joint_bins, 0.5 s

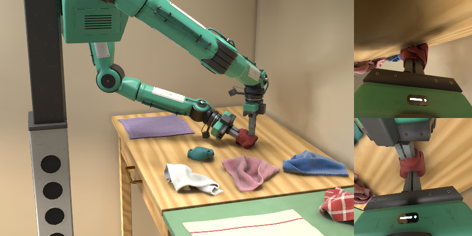R joints 55 2 -85 48 61 -70 -92, 634 -3 203, -2 -1 -100, 63 78 -2, 3. L joints 6 0 -20 68 -118 20 -92, 610 11 174, 71 -56 -43, 71 60 38, 4. Torso joints 885. Base. Camera -136 -1748 846, 25 92 -30, 97 -26 0

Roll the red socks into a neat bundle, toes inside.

123 120 128 108 127 137 119 15 128 128 128 128 129 128 128 6 128 128 128 128
